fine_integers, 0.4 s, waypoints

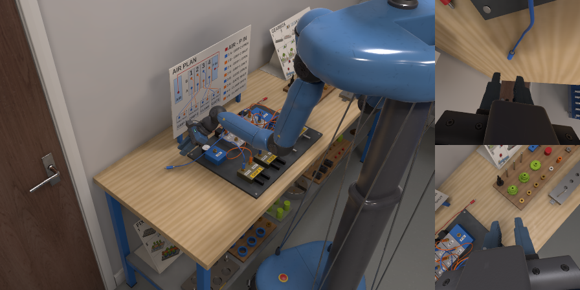R 572 -176 365, 56 -10 -82, -15 -99 2, 24. L 436 539 93, 5 69 -72, -100 3 -4, 24. Base. Camera -840 854 1279, 70 -26 -66, -33 -94 2
57191,-17565,36520,29308,-2056,9105,2440,43607,53945,9310,-17479,17678,6569,2437,0,0,0

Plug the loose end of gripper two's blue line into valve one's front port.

57164,-17580,36527,29305,-2059,9105,2440,43662,55288,6779,-17008,18259,6765,2437,13,6,-1
